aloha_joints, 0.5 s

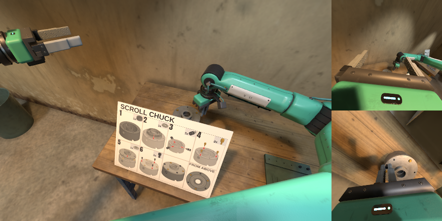R joints 56 50 -65 106 -111 94 -150, 552 -274 126, -1 0 -100, -35 94 0, 9. L joints 52 54 -30 119 -77 39 -9, 577 150 508, 44 -90 -7, -89 -44 14, 110. Torso joints 724. Base. Camera 131 -15 691, 63 -12 -76, -19 -98 0
[0.899, 0.942, -0.532, 2.081, -1.351, 0.679, -0.163, 1.00, 0.976, 0.877, -1.131, 1.848, -1.933, 1.637, -2.623, 0.08, 0.724, 0.000, 0.000, 0.000]

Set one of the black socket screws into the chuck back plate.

[0.899, 0.942, -0.532, 2.082, -1.351, 0.679, -0.163, 1.00, 1.060, 0.632, -1.219, 1.739, -1.970, 1.670, -2.803, 0.00, 0.724, 0.000, 0.000, 0.000]
